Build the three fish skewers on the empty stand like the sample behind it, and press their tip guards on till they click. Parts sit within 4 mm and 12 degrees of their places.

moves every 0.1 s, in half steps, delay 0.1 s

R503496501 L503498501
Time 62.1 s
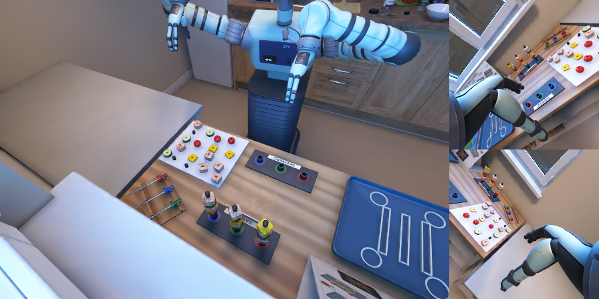C550 R455579447500600500460500409081t513490603i518589604m503590605e438572527 L547601392500600500540500592081t513510603i518411604m503410605e627581408

R503490503 L502490504e500488504
R505474507498500501500e503480501 L502472506498500501500e506460515
R504456509e504462505 L505454507e510438524
R504444509e508450503 L506444508e509430527
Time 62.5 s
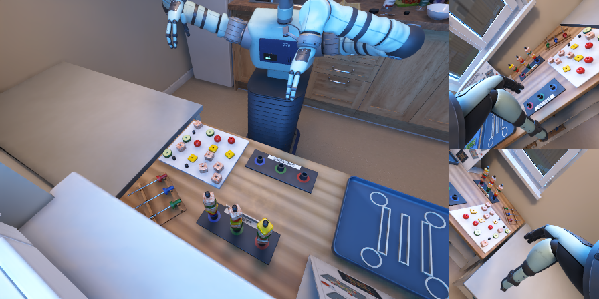C550 R456574448500600499460499409081t513490603i518589604m503590605e438568528 L547595392500600499540501591081t513510603i518411604m503410605e629573412

R504444505e508450499 L504444505e505436522
R502454499e506456498 L502454499e501446519
R500460496e506458500 L501462497e502452514
R501464497e504460500 L501466497e501458513
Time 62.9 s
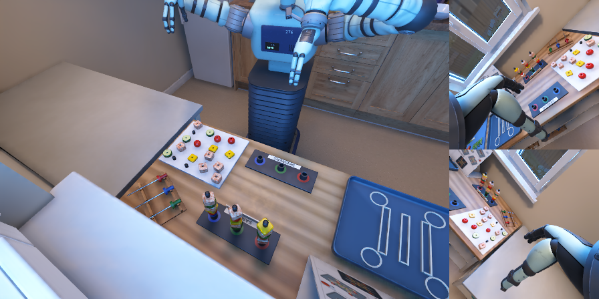C550 R456563448500600499460499409081t513490603i518589604m503590605e440557529 L547585393500600499540500592081t513510603i518411604m503410605e630559417

R501462497e504458500 L499462498e499456513
R499466498e505458502 L500468500e498456512
R500482500500500500500e503470503 L502484499e499470509
R502496499 L502496499502500499500
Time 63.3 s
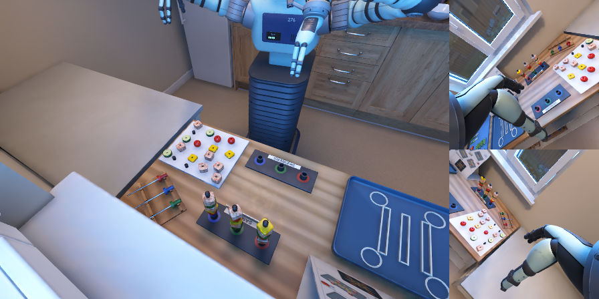C550 R456557448500600499460499409081t513490603i518589604m503590605e441550530 L547579392500600499540501592081t513510603i518411604m503410605e630551419

R501500497
hold
hold
R504494505500500500500
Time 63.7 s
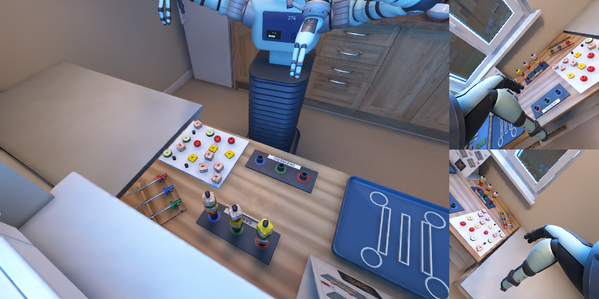C550 R455558447500600500460500409081t513490603i518589604m503590605e441549530 L547579391501600501540499592081t513510603i518411604m503410605e630550419

B502501499
B509504497
B520509494
B532515491
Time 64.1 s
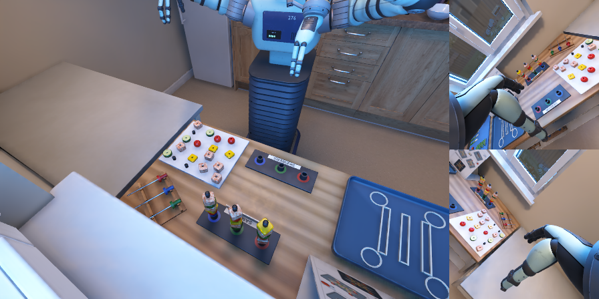C550 R455557447500600499459499409081t513490603i518589604m503590605e441549529 L546578391500600500541500591081t513510603i518411604m503410605e630550417

L502506484 B542519488
B549522486
B554524485
B557525484
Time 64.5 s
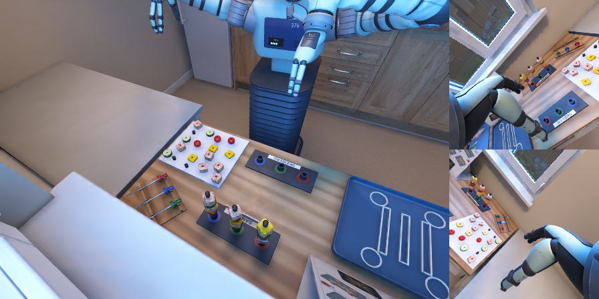C550 R451558425500600500455500411081t513490603i518589604m503590605e441549508 L540580365500600501545499589081t513510603i518411604m503410605e624550389

B557525484
B555524484
B551523485
B544520487
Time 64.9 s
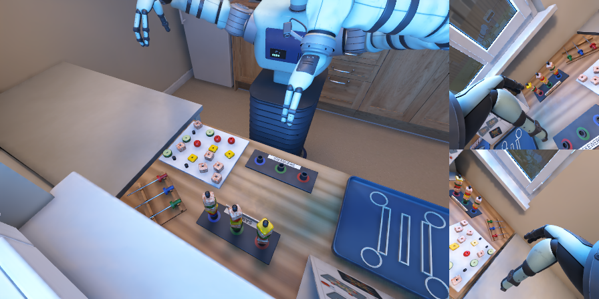C550 R447558407500600500451500413081t513490603i518589604m503590605e440549493 L533579343500600500549499587081t513510603i518411604m503410605e619550366

B535516490
L502492510498500501500 B525511493
B514506496
hold
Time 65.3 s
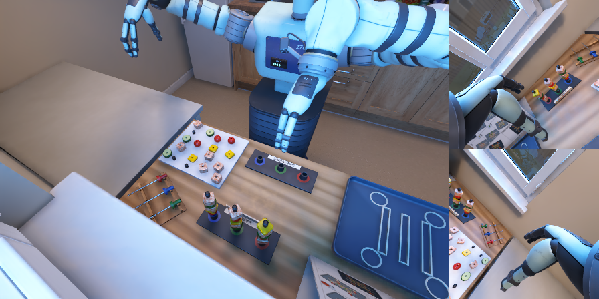C550 R444558394500600500449500414081t513490603i518589604m503590605e439549479 L527580327500600500551500586081t513510603i518411604m503410605e614549346

hold
hold
hold
hold
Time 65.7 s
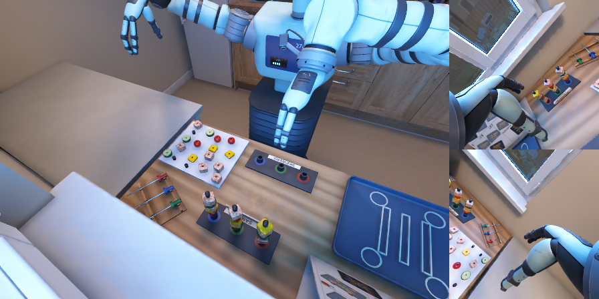C550 R444557396500600499449500414081t513490603i518589604m503590605e439549479 L528578330500600500551500586081t513510603i518411604m503410605e613549346

hold
L503498501
hold
hold
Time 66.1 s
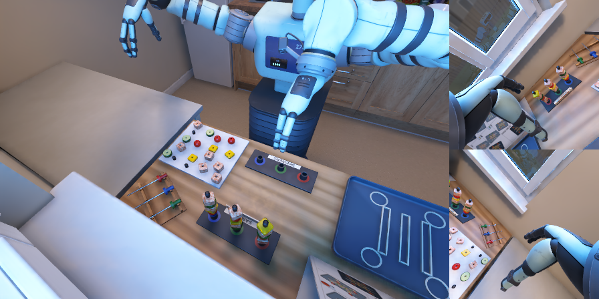C550 R443558394500600500449500414081t513490603i518589604m503590605e439549479 L527579328500600500551500586081t513510603i518411604m503410605e613550346

hold
hold
Li499500500m500510501
Li497500500m500537490
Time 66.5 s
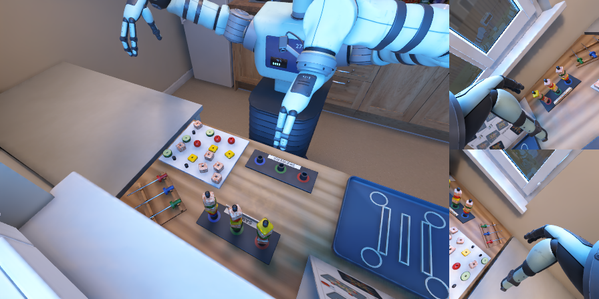C550 R443558395500600500449500414081t513490603i518589604m503590605e439549479 L527579329500600500551500586081t513510603i518411604m503411605e613550346

Li496500500m501549469
Li496500500m502536462
Lm501516471
Lm501504488
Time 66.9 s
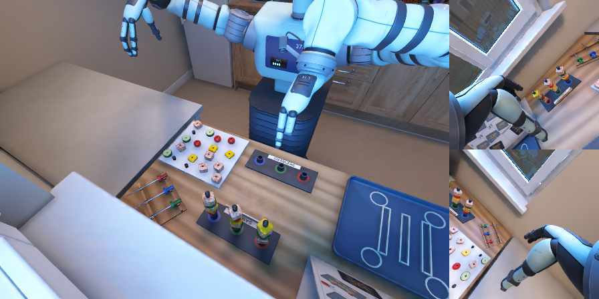C550 R443558395500600500449500414081t513490603i518589604m503590605e439549479 L527579329500600500551500586062t513510603i513411604m505461572e613550346

Lm500502494
Lm500500496
Lm500500497
Ri498500500m500490501
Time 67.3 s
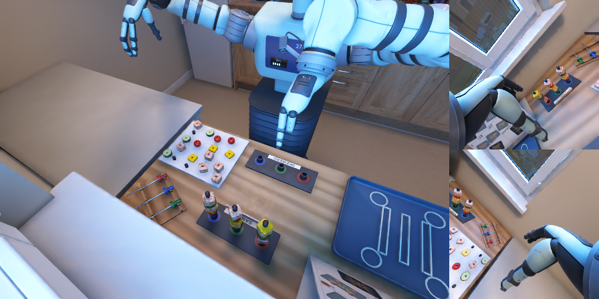C550 R443558395500600500449500414081t513490603i518589604m503590605e439549479 L527579329500600500551500586060t513511603i513412604m505463563e613550346

Ri497500500m500463490
Ri496500500m501451469
Ri497500500m502464462
Rm501484471
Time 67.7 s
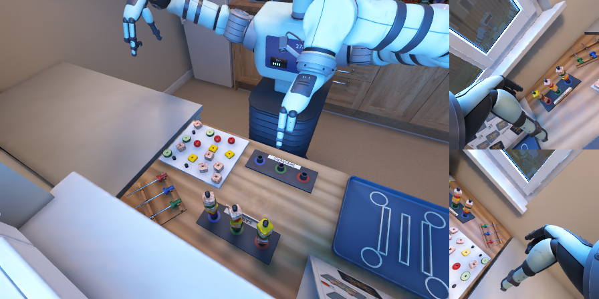C550 R443558395500600500449500414063t513490603i514589604m504541578e439549479 L527579329500600500551500586060t513511603i513412604m505463562e613550346

Rm501496488
Rm500498494
Rm500500496
Rm500500497
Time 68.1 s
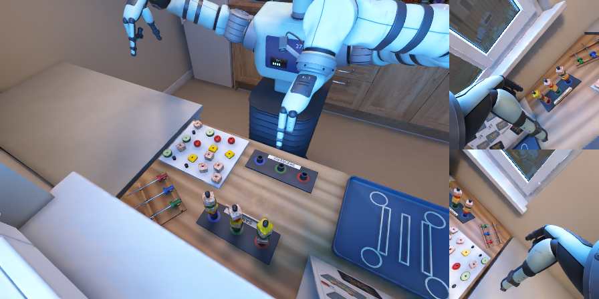C550 R443558395500600500449500414061t513489603i513589604m505537564e439549479 L527579329500600500551500586060t513511603i513412604m505463562e613550346

L499496498498502501500
L492494492493504505500
L484490487491508508500e496500500
L476486484485512511500e498498501
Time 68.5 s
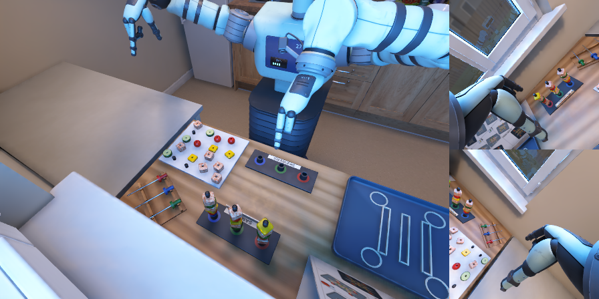C550 R443558395500600500449500414061t513489603i513589604m505537563e439549479 L526579327498600497553504585060t513511603i513412604m505463562e613550346

L471482478479514513500e496500500
L464476472474520515500e497502499
L457470470466526517500e497502499
L453462470458532518500e495504498
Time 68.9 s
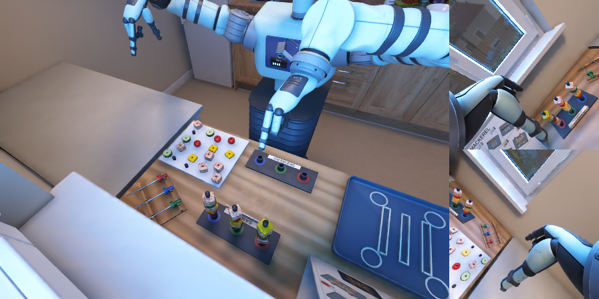C550 R443558395500600500449500414061t513489603i513589604m505537562e439549479 L518574321487597481563523575060t513511603i513412604m505463562e612550346

L451454471449536517500e495504498
L449448476441542514500e495504498
L446444486430548510500e495504498
L447444498422554507500e493502499
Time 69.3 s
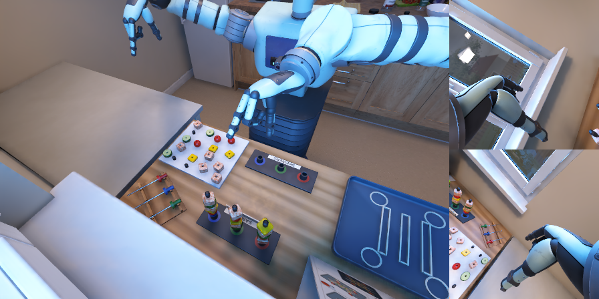C550 R443558395500600500449500414061t513489603i513589604m505537562e439549479 L505564314468581451576553538060t513511603i513412604m505463562e612550346

L450450515414558502500e495504498
L456460534406562494500e493502499
L463476550399566488500e490504498
L472500562396568481500
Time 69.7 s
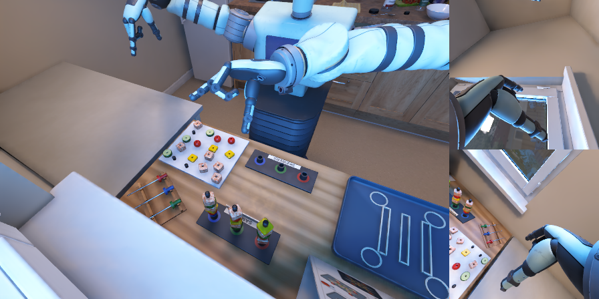C550 R443558395500600500449500414061t513489603i513589604m505537562e439548479 L493553317441540430578551464060t513511603i513412604m505463562e611549346

L483530568394570475500
L497558569395574468500
L515588561397576461500e491502499
L538608549403578454500e492508497
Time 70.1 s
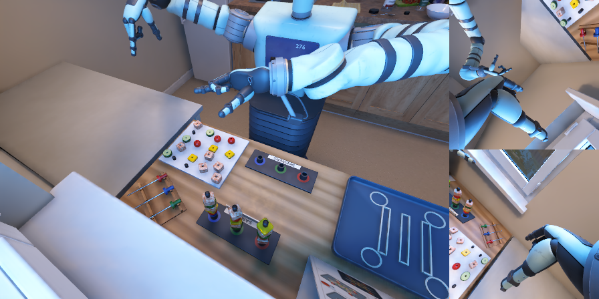C550 R443558395500600500449500414061t513489603i513589604m505537562e439549479 L490564334409506459538472412060t513511603i513412604m505463562e609549346

L559622527411576449500e490506498
L580626505421572442500e491502499
L599622487430568436500e487500499
L612608468441564432500e487498501
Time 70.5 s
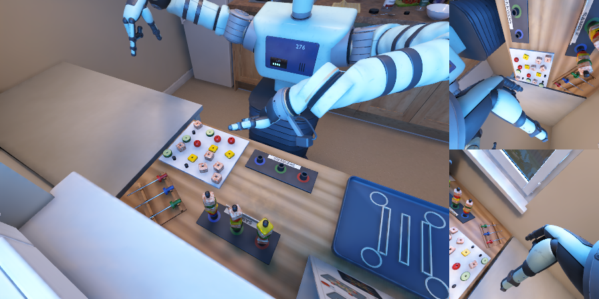C550 R443558395500600500449500414061t513489603i513589604m505537562e439549479 L506593338406535501471423443060t513511603i513412604m505463562e609550346

L622588455451556430500e487498501
L624566450461546428500e487500501
L622546449468536429500e485500500
L615526449476526434500e487498501
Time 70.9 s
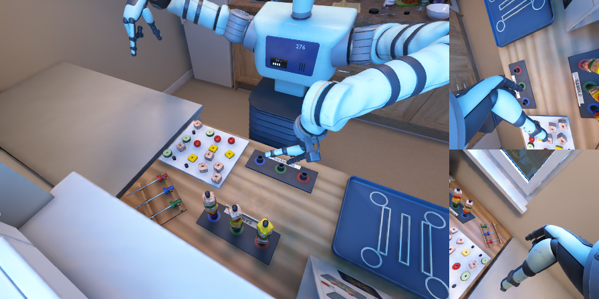C550 R443558395500600500449500414061t513489603i513589604m505537562e439549479 L533610327440579513420442485060t513511603i513412604m505463562e608550346

L605510456482518438500e487500501
L594500465486512445500e487502499
L579494471489506453500e489500500
L564488477492500460500e487502499
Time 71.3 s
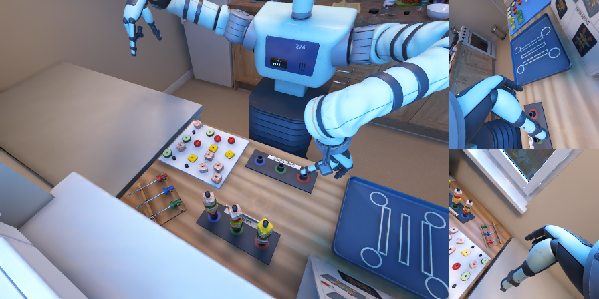C550 R443558395500600500449500414061t513489603i513589604m505537562e439549479 L553612319473596509404473498060t513511603i513412604m505463562e607549346

L552486485493498468500e489500500
L541488489495498474500e492500501
L532490493496496480500e491502499
L523492497497496488500e493502499
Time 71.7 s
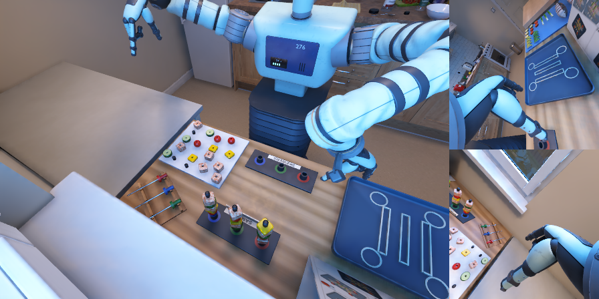C550 R443558395500600500449500414061t513489603i513589604m505537562e439549479 L564610316495600505400495497060t513511603i513412604m505463562e607549346

L513494499499498492500e493504499
L506496500498500496500e496502500
hold
hold
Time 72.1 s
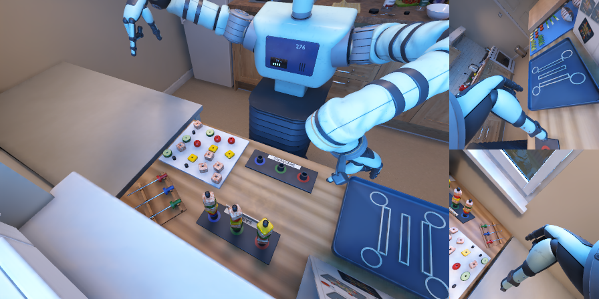C550 R443558395500600500449500414061t513489603i513589604m505537562e439549479 L566609315500600504400500496060t513511603i513412604m505463562e606549346

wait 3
L503496503
L503494503
hold
hold
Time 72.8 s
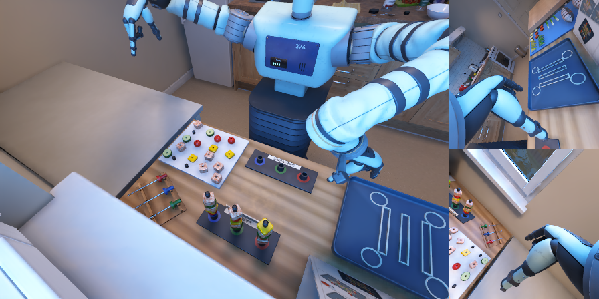C550 R443558395500600500449500414061t513489603i513589604m505537562e439549479 L567609315500600504400500496060t513511603i513412604m505463562e607549346

hold
R503498501
R506498498498500496500
R513500490494498492500
R523504482489498485500e498504494
R532506473485498476500e497506497
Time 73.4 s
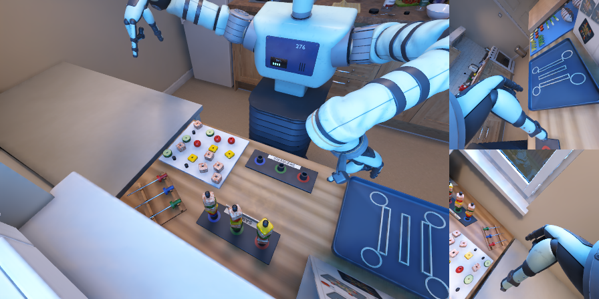C550 R446558392507600496450500414061t513489603i513589604m505537562e439549479 L567609315500600504400500496060t513511603i513412604m505463562e606549346

R542506467482498467500e496510495
R554504462477498456500e495512493
R563496458474500444500e493516494
R570484455473504431500e493516494
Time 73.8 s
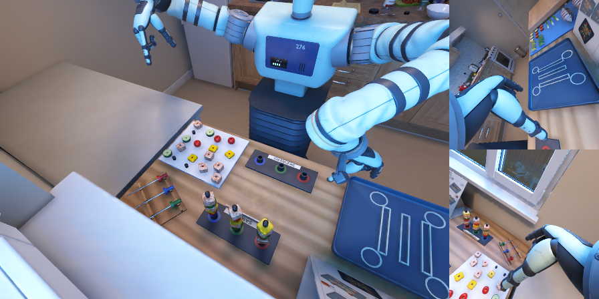C550 R458559383539590481451503413061t513489603i513589604m505537562e438552478 L567609315500600504400500496060t513511603i513412604m505463562e607549346

R573472456474508418500e493516494
R569456458474512402500e491522495
R557436461477516388500e491522495
R534424462482520375500e491524495
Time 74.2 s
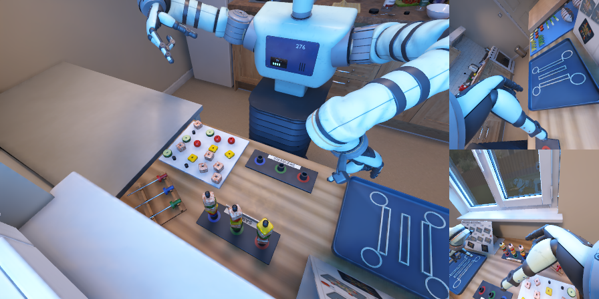C550 R475549373584539463452524415061t513489603i513589604m505537562e436555477 L567609315500600504400500496060t513511603i513412604m505463562e607549346

R502416464487524362500e491526495
R463418468492528353500e490532498
R422430470498530347500e491532493
R396460470503530342500
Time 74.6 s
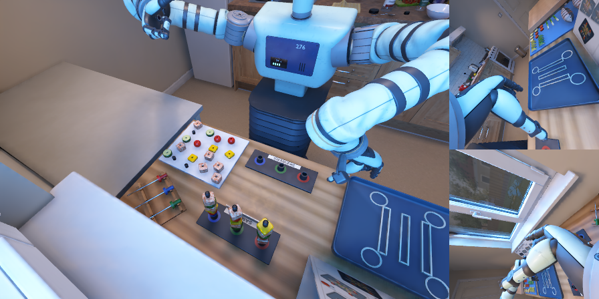C550 R467529365565447446483559421061t513489603i513589604m505537562e435561477 L567609315500600504400500496060t513511603i513412604m505463562e607549346

R397498472507526343500
R424540469514518349500
R463576464523508358500e492534465
R495604463531502368500e493538462 L503498501
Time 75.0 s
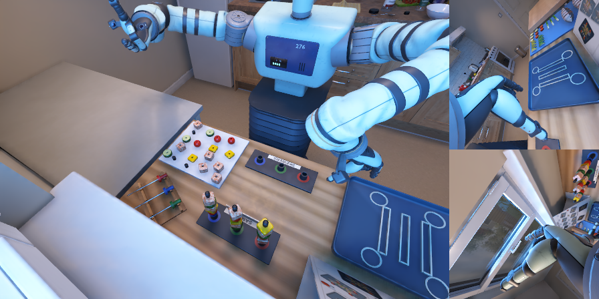C550 R447533358486426435537557427061t513489603i513589604m505537562e434565475 L567609315500600504400500496060t513511603i513412604m505463562e607549346

R507624471537506378500e495536463
R503638486541514387500
R496648506545524396500
R491648525548532408500e498526490
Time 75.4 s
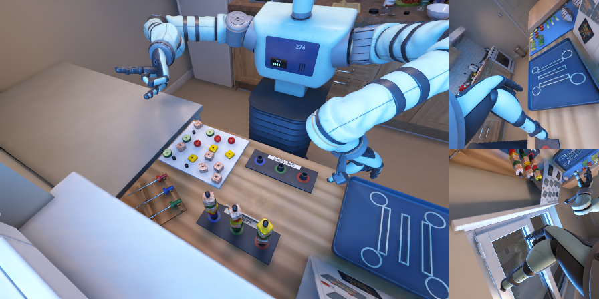C550 R445564352435486425571525434061t513489603i513589604m505537562e432573468 L567609315500600504400500496060t513511603i513412604m505463562e607549346

R495640539548536419500e499524492
R501626548547536432500e499524492
R508606551542532445500e500520494
R514584548536526457500e499514498
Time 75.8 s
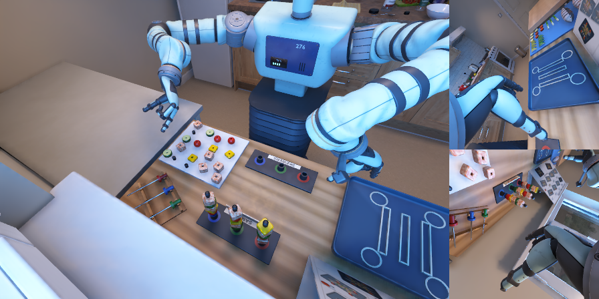C550 R444597362429550451562512423061t513489603i513589604m505537562e432578467 L567609315500600504400500496060t513511603i513412604m505463562e607549346

R514562544529522466500e500514496
R513544536524516475500e500512496
R510526524515510485500
R505510513508506494500
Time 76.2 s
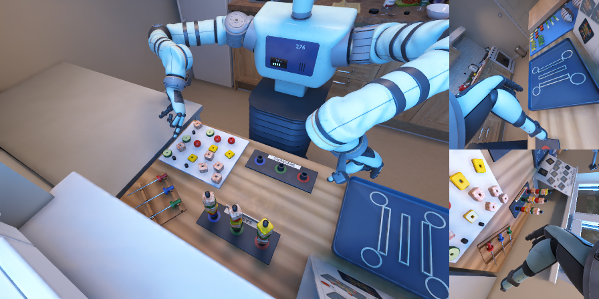C550 R447611371438574474553515416061t513489603i513589604m505537562e432581468 L567609315500600504400500496060t513511603i513412604m505463562e607549346

hold
R502496499500500500500
hold
hold
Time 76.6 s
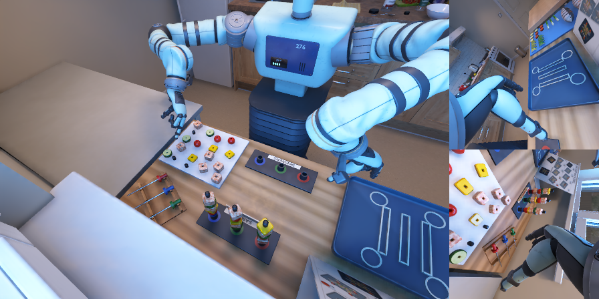C550 R447612372438575476552516416061t513489603i513589604m505537562e432581467 L567609315500600504400500496060t513511603i513412604m505463562e607549346

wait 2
R503494503
hold
R502494504
hold
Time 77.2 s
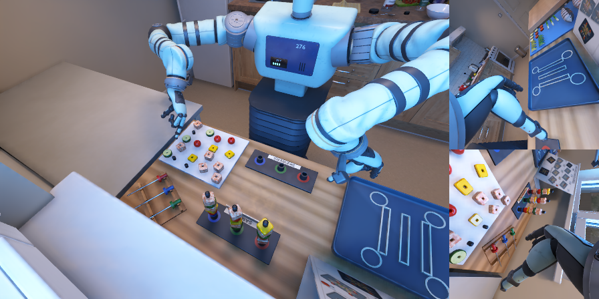C550 R448612372438575476552516416061t513489603i513589604m505537562e432581467 L567609315500600504400500496060t513511603i513412604m505463562e607549346

hold
R498516490t500502500i500499500 Lt500498501i500502501
R491536480t500507501i500493501 Lt500493501i500507501
R486558467t500512501i500488501 Lt500488501i500512501
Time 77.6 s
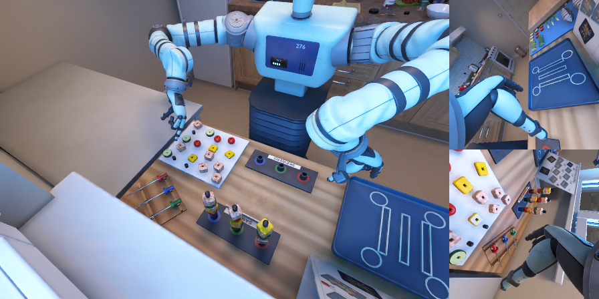C550 R447614370438575476552516416059t513491604i513588604m505537562e432582467 L567609315500600504400500496059t513510604i513414605m505463562e607549346

R482572458t500515501i500485501 Lt500488501i500512500
R479580455t500513500i500486500 Li500511500
R479580455t500512500i500489500 Lt500495499i500504500
R480576458t500512499i500488499m500500499 Lt500497498i500504500
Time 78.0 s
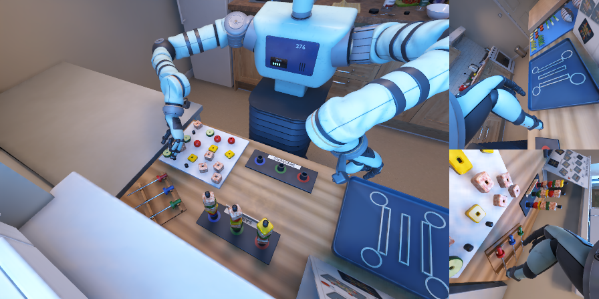C550 R442631361439575476552516416034t513507605i513570605m505537562e433592460 L567609315500600504400500496037t513496606i513429606m505463562e606549346

R478570464t500501500i500499500m500499500 Lt500493499i500503500
R478556473t500505500i500494500m500499500 Lt500491500i501513499m500500499
R479544481t500499500i500502500m500500501 Lt499500500i500501500m501500500
R486528487m500501500 Lt500497500i500502500m500500501
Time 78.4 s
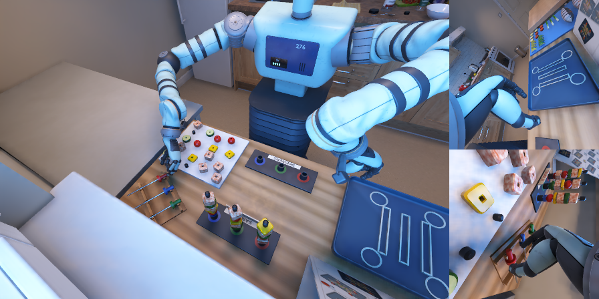C550 R437645353438575476552516416023t513514604i513563605m505536562e437601454 L567609315500600504400500496026t513489605i513437605m505463562e607549346

R491514495 Lt500500499i499495500m500500501
Lt500499500
hold
R503496501 Li500499500
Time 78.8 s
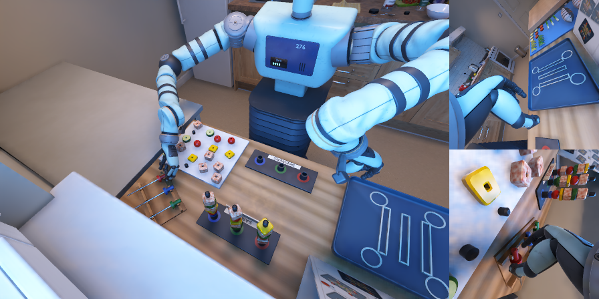C550 R435649351438575476552516416025t513513604i513565605m505537562e438603452 L567609315500600504400500496028t513489604i512433605m505463563e607549346

hold
R500498500t500503500i500498500
R489504494t500505500i500496500
R479510487
R482510488t500504500i500496500
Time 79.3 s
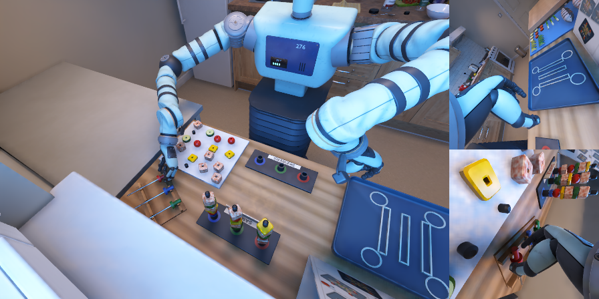C550 R433650350438575476552516416020t513517604i513562605m505537562e439604451 L567609315500600504400500496028t513489605i513432605m505463563e607549346

R489506494t500504500i500496500
R495502498
R500498500t500504500i500497500 L500498504501500502500
Rt500504500i500497500 L482498514505506507500
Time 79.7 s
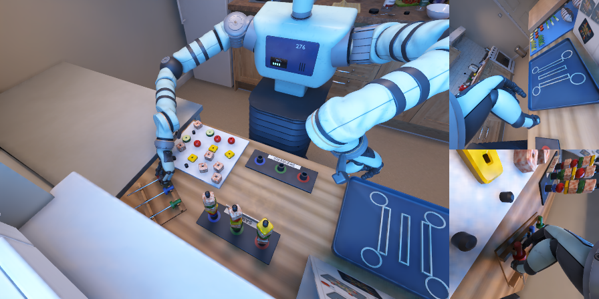C550 R431652348438575476552516416015t513520604i513558605m505537562e439605450 L566609315500600504400500496028t513489605i513432605m505463563e607549346

Rt500501500i500497500 L461500525510512513500
Rt500498500i499499500 L435500541516520522500
Rt500504499i500498499 L413502552519526529500
Rt501509498i501494498m500500497 L402504556523528534500
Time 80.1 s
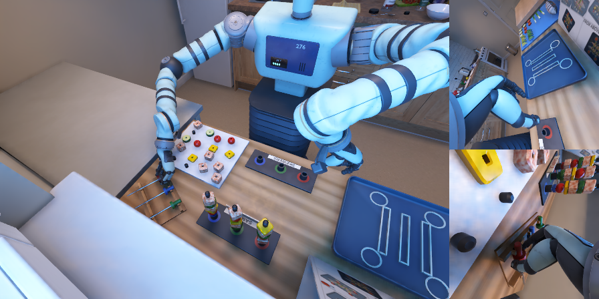C550 R431652348438575476552516416014t513520604i513557605m505537562e439605450 L552610323486598516402484510028t513489605i513432605m505463563e603551345

R502492504t501510498i501492498 L401504559524530536500
R504476505 L401504559524530536500
R509458507500498500500t500508498m500500497 L399504560524530536500
R518448512498494501500 L399504558524530536500e446548497
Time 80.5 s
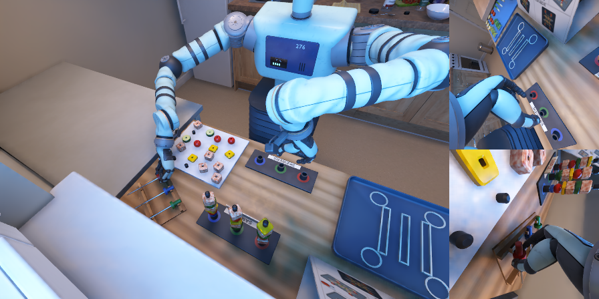C550 R432648349438575475553516417012t513523604i513556605m505537559e438602451 L529611336468587538414457526028t513489605i513432605m505463563e594558344

R525448518499492503500m500500497 L397504559524530536500
R537456526498482505500 L397506559524530536500
R548464536494472507500m500500498 L399508558524528536500
R564466549493462509500 L399506558524528536500
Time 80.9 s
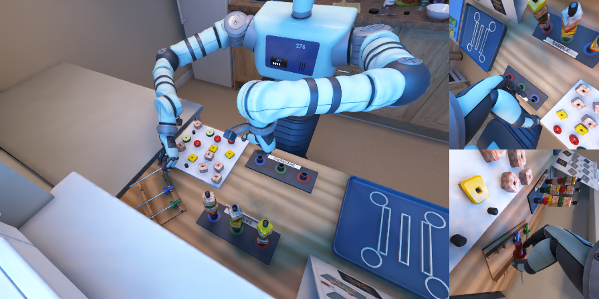C550 R438639353439572467561516422011t513523604i513557605m505537556e436598455 L508612348460571557432435533028t513489605i513432605m505463563e584566344

R579464558492452512500m500500498 L400506557523528534500
R585464562490446513500 L417506550520524531500
R586464564491444515500 L436510544515520526500
R587464563491444515500m500501498 L450516541514518522500
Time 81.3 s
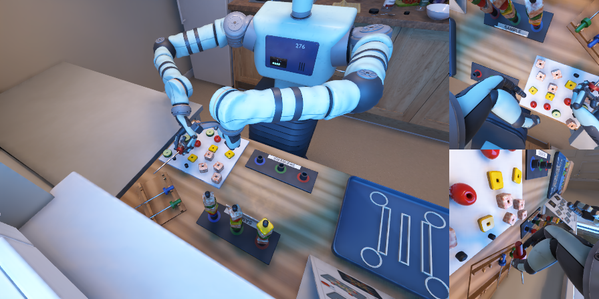C550 R454631365449564442583518447011t513523604i513557605m505537554e433593468 L488613360459551575456417533028t513489605i513432605m505463563e570574350

R584464560490446513500 L458522539514516522500
R569470549491454510500 L466528538513514521500
R555476538495464509500 L475528534511514517500
R536484524498478505500 L487522525507510512500
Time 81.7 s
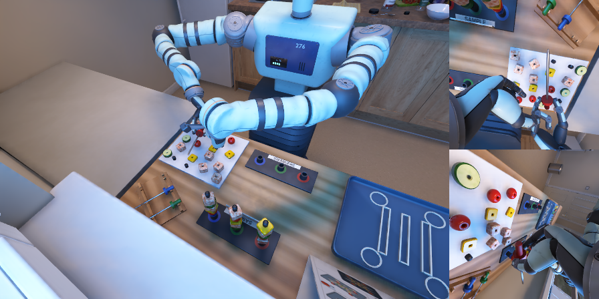C550 R471624377468555423595525479012t513523604i513557605m505538552e432586478 L478619368463537585473408529028t513489605i513432605m505463563e563581354

R520490511499488503500 L495514515503504507500
R510494504498494501500 L503506507502502504500
L503498503
hold
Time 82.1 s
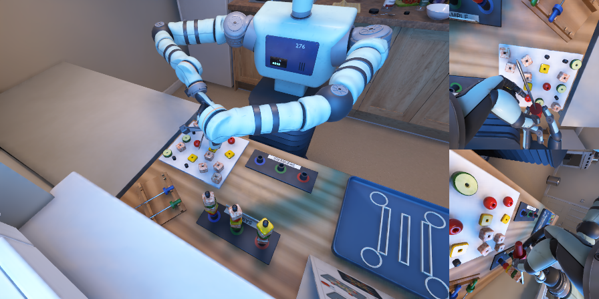C550 R474623379474553420595526486012t513523604i513557605m505538552e432584480 L477622371465533587478406527028t513489605i513432605m505463563e561585355

hold
hold
hold
R504496500 L507496501
R506498500
